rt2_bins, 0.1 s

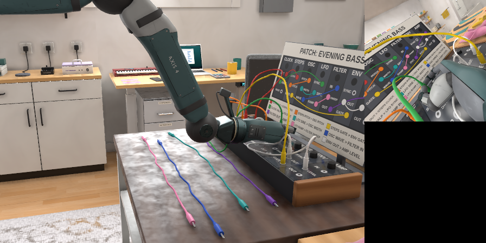R 763 -283 909, 96 22 -18, 21 -97 -7, 0, tips 17 36 106, 19 55 108, 7 45 62. Camera -10 -821 1188, 61 75 -28, 78 -63 -1

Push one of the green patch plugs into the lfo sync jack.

0 128 128 128 128 128 128 255 128 128 128 128 128 128 128 128 128
